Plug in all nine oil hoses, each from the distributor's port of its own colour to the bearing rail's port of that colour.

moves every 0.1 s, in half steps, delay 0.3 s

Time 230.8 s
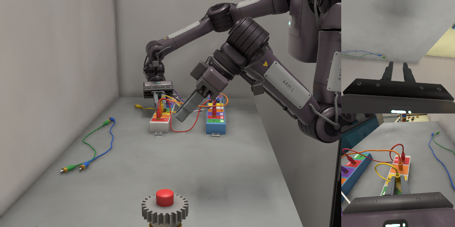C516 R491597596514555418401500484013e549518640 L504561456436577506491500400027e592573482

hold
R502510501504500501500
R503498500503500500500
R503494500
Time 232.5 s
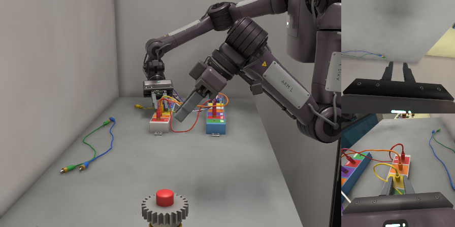C516 R491597596513558420401500484027e551517643 L504561457436577506491500400027e593573482

hold
R504500498
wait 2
R504496498
R504492498
R503490500
R503492500
R503494500
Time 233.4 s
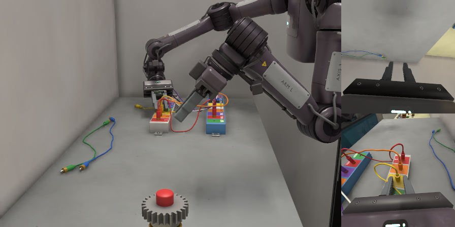C516 R491597596513558420401501484027e551516643 L504561457436577506491500400027e593573482

hold
hold
hold
R504498498499500502473
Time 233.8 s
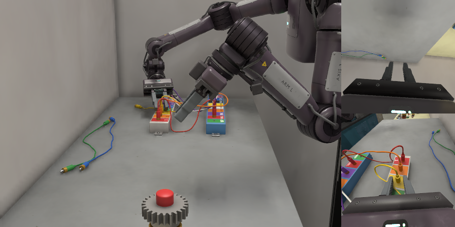C516 R491595596513558420401500484027e551516644 L504561457436577506491500400027e593573482

hold
hold
hold
hold
hold
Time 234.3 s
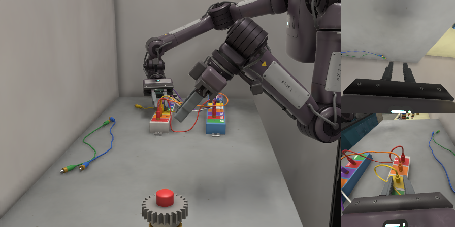C516 R491595596513558419401500484027e552516644 L504561457436577506491500400027e593573482

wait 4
R501498498
hold
hold
R502504501500498500500
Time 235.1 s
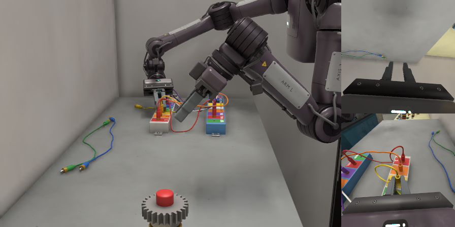C516 R491595596513557419401500484013e552516644 L504561457436577506491500400027e593573482

R502510501500494500500
R504516501503490500500
R503518502504486501500
R502516501504484501500
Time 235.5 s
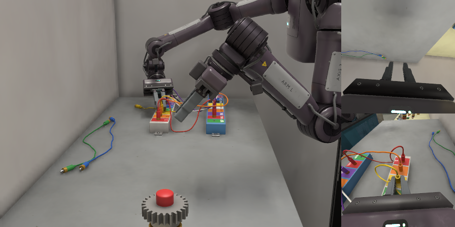C516 R491595596514557419401500483013e551516643 L504561457436577506491500400027e593573482

R502516501506484502500
R502514501
hold
R503506500502500501500
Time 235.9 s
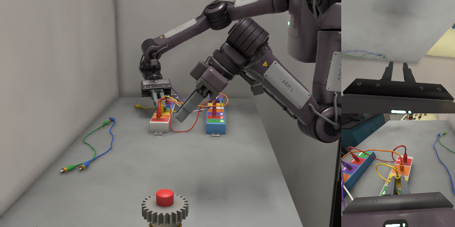C516 R491596596523557421404500472013e544514632 L504561456436577506491500400027e593573482

hold
hold
R504504498501518498500
R503498495498532499500e549512583
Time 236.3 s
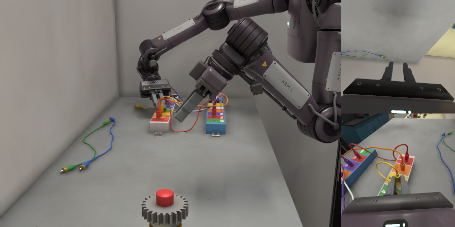C516 R491597596525558422405500469013e544514632 L504561457436577506491500400027e593573482

R502494497499524502500
hold
hold
hold
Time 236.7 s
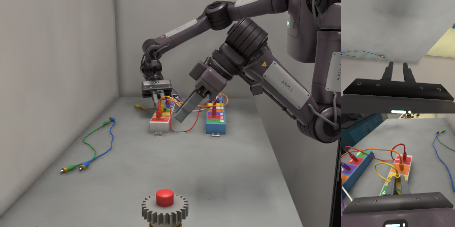C516 R491597596514557419401500483013e552516644 L504561457436577506491500400027e593573482

R502496497500500500514
hold
R503498500
hold
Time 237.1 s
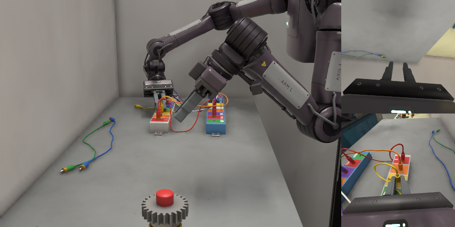C516 R491597596513558420401500484013e552516644 L504561457436577506491500400027e593573482

hold
hold
hold
hold
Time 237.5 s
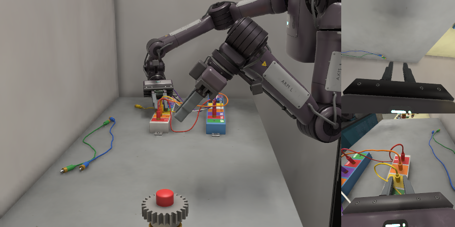C516 R491597596513558419401500484027e552516644 L504561457436577506491500400027e593572482

hold
R500480522
R495460545
R491446562503500502500
R489442568508500506500
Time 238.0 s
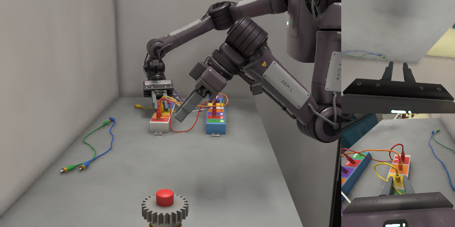C516 R491595598513558419401500484027e552515644 L504561457436577506491500400027e593573482

R485442567518500510500
R483448559525500513500
R478456548533498519500
R476466544541498521500
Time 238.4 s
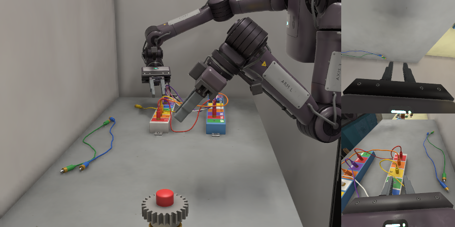C516 R487584612510564423401497485027e552505647 L504561457436577506491500400027e593573482

R473476542546498522500
R472486544546496522500
R471498541547496520500
R474508538548496519500
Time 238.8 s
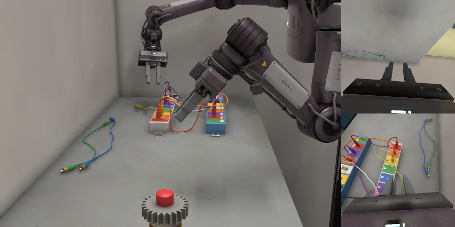C516 R482576623499584445403487481027e556495653 L504561457436577506491500400027e593573482

R478520531548494519500
R484528526549494517500
R489534519549496517500
R492536514550496516500
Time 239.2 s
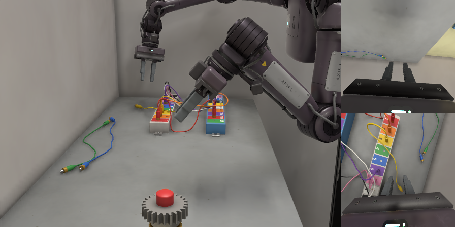C516 R476577631489596473406481473027e557491653 L504561457436577506491500400027e593573482

R494540513550494513500
R491542513550494513500
R492542514551496511500
R495540514550496508500e457534443
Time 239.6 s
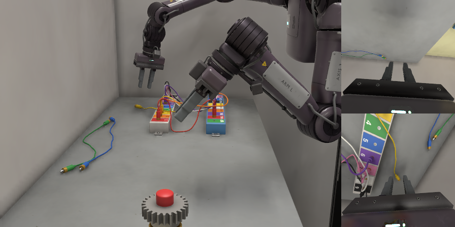C516 R473586635477596513410483461027e554490650 L504561457436577506491500400027e593573482

R494536513548498509500e458542439
R494532513543498508500e465548441
R494524508534498504500e476550454
R498516506523498502500
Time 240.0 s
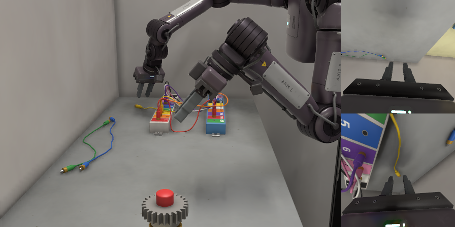C516 R471594638470585542412492454027e548494642 L504561456436577506491500400027e593573482

R502508504513500502500
R503502502
hold
hold
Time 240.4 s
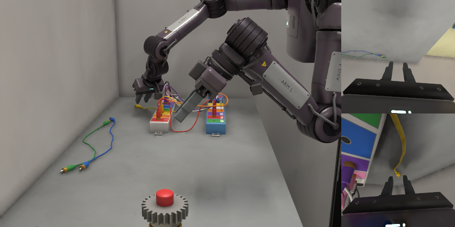C516 R470600640467572561412500452027e542504631 L504561456436577506491500400027e593573482

hold
hold
hold
R502498501
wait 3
R494506515
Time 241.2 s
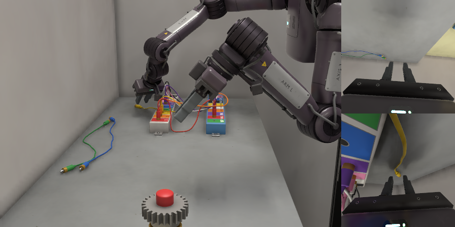C516 R470600640467572561412500452027e542504631 L504561456436577506491500400027e593573482

R487514530
R486520534
R488524528e502532497
R492520519500500500500e504532498
R498516510e500524490
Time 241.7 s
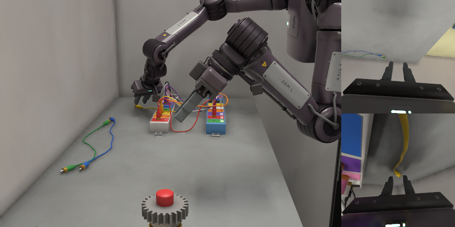C516 R467603645467572561412500452027e542506631 L504561456436577506491500400027e593573482

R498510503
R500506500
hold
hold
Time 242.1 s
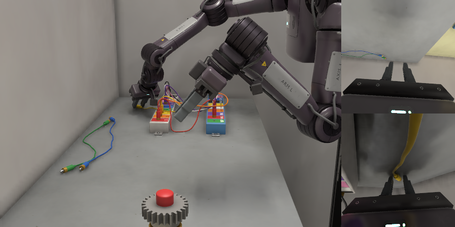C516 R465607648467572561412500452027e543511630 L504561457436577506491500400027e593572482

hold
R503502502500500500473
hold
hold
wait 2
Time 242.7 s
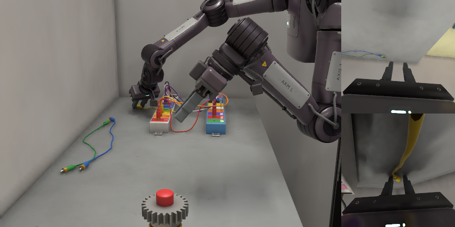C516 R465607648467572561412500452027e543511630 L504561456436577506491500400027e593572482

hold
hold
hold
R509474494497500498500
R515446489493498495500
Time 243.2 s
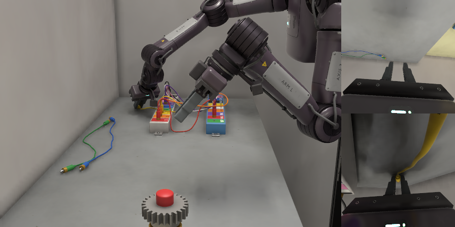C516 R465607648467572561412500452013e543511630 L504561456436577506491500400027e593572482

R523420482486496492500
R532410476476494488500
R537408468468490483500
R541414463463488476500
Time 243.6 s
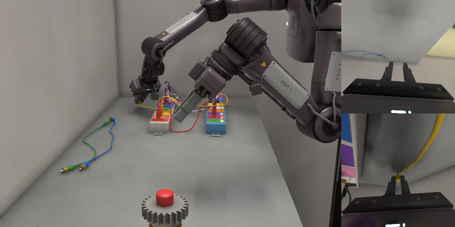C516 R467600646468575558413500451013e544507634 L504562457436577506491500400027e593572482

R548428456461488472500
R556444449459486471500e523460523
R567464447460486470500e520462517
R577480449459486469500e520464514
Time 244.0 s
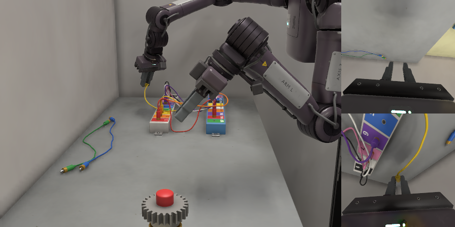C516 R476579637478592532417500444013e553492649 L504561457436577506491500400027e593572482

R589492460460486467500e523468516
R597496473462486466500e527482521
R605498483462486466500e527494524
R607500490462486464500e524500522
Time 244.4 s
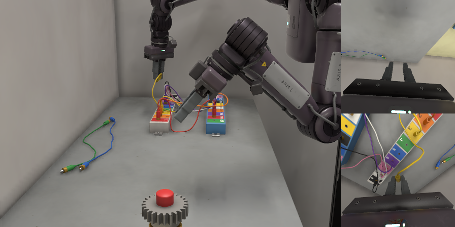C516 R489574628495600505423500436013e557485652 L504561456436577506491500400027e593573482

R609500494463486462500e517498514
R608500492465486463500e510496507
R607498494468486463500e501494498
R601500495469488464500e490496490
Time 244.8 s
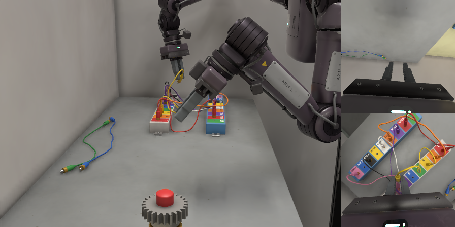C516 R515574625525594476431500427013e565482659 L504561457436577506491500400027e593572482

R587512495474490467500
R568526497481492475500
R546542498487494484500
R527550497494496491500
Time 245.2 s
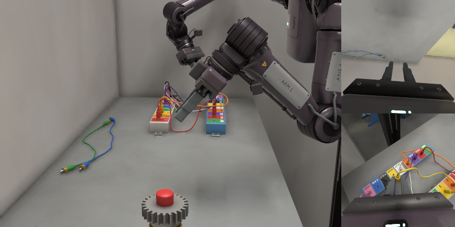C516 R534575624548579461438500422013e566482659 L504561457436577506491500400027e593573482

R511552498
R504544498500500500500
R503530500
R503516500
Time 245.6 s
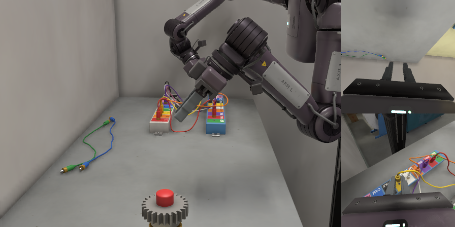C516 R542586623558569458441500419013e561489657 L504561457436577506491500400027e593573482

R501506498
hold
hold
hold
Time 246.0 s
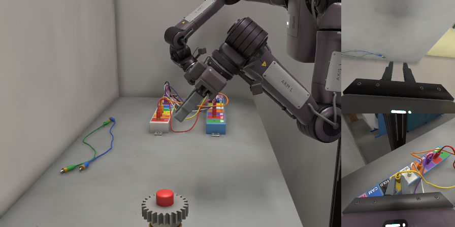C516 R542590623558569457441500419013e560492656 L504561457436577506491500400027e593573482

hold
hold
hold
R502498497
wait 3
R501506498
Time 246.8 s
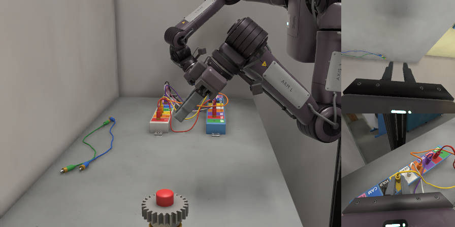C516 R542590623558569457441500419013e560492656 L504561457436577506491500400027e593573482

R502514497
R502514497
R501512498
R501512498
R502512501
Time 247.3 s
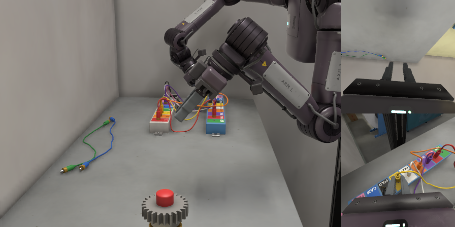C516 R542592623558569457441500419013e560493656 L504561457436577506491500400027e593573482

R502514501
hold
R501504498
hold
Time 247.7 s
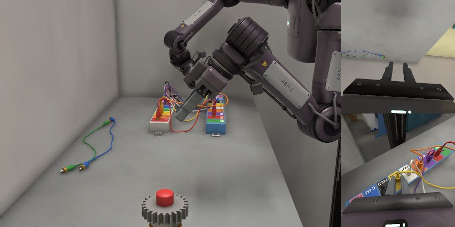C516 R542595623558569457441500419013e558495655 L504561457436577506491500400027e593573482

R501504498
R500510500500496503500
R499516502500492503500
R499516502502488504500
R499514502502484504500
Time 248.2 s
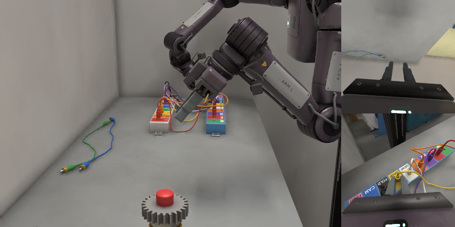C516 R542595623559569458442500419013e558495654 L504561457436577506491500400027e593573482

R499512502502484504500
R500510500502484504500
hold
R502508501500496503500
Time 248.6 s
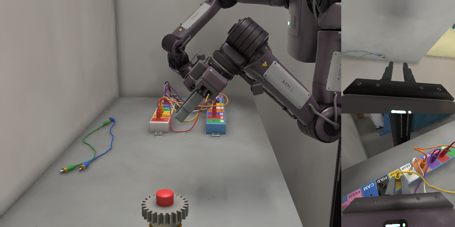C516 R542596623562569463449500414013e555495651 L504561456436577506491500400027e593572482

hold
hold
R500510500502510504500
R500512500502522504500
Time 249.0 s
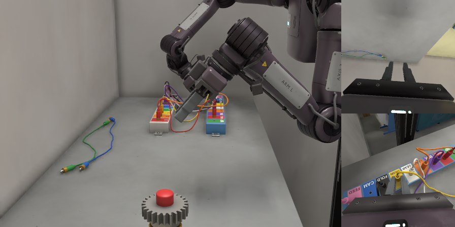C516 R542597623564569467454500411013e552495648 L504561456436577506491500400027e593573482

R502512501499526504500
R502510501500526503500
R503510500500526503500
R501508498500526503500
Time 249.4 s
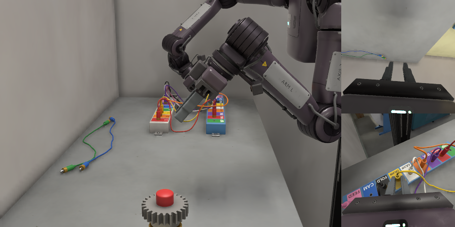C516 R542597623559570459443500418013e557496654 L504561456436577506491500400027e593573482

hold
R504506498502506501500
R505506496502502501500
hold
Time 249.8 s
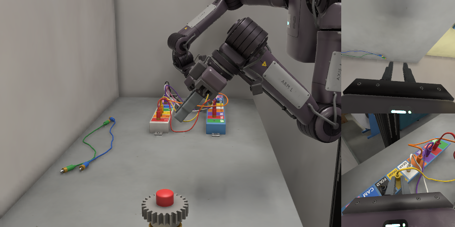C516 R542597623552570450431500428013e563497659 L504561457436577506491500400027e593573482

hold
hold
R505500496500484500500
R505494496498472499500
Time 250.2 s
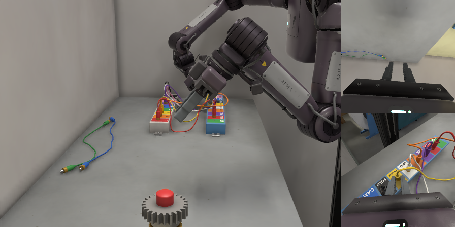C516 R542597623551570450430500428013e564497660 L504561457436577506491500400027e593573482

R505494496500478497500
Re479490481
hold
hold
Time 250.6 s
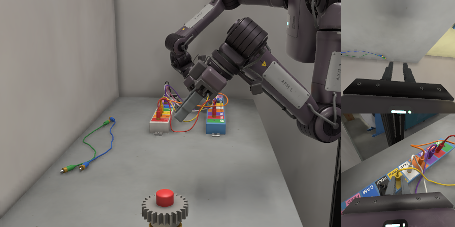C516 R542597623558570458441500419013e559496655 L504561457436577506491500400027e593573482

R504494498
R504494498498500499514
R504496498
R503498500
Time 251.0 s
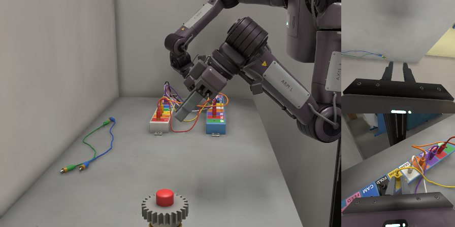C516 R542597623558570458441500419013e558495655 L504561457436577506491500400027e593573482

R503498500501500498500
hold
R501500498
hold
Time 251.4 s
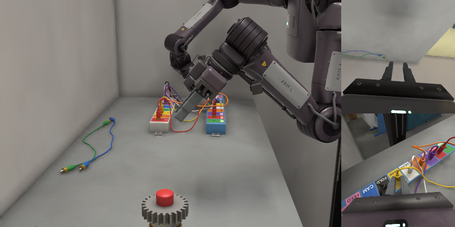C516 R542597623558569457441500419025e558495655 L504561457436577506491500400027e593572482

hold
hold
R504496498502500504500
R504492498504500505500
